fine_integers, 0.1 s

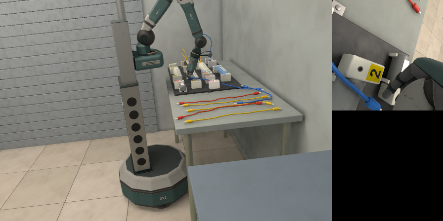R 318 -65 891, 1 62 -79, -68 -57 -45, 14, tips 15 26 124, 16 67 125, 6 43 74. Base. Camera -169 -1700 1371, 16 91 -39, 97 -22 -10
31790,-6489,89089,-23254,9239,3086,1372,1481,2645,12401,1558,6732,12523,582,4302,7379,0,0,0

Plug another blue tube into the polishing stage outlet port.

32303,-6036,87523,-23394,8643,3147,1365,1559,2617,12389,1546,6703,12515,571,4314,7381,1,1,1
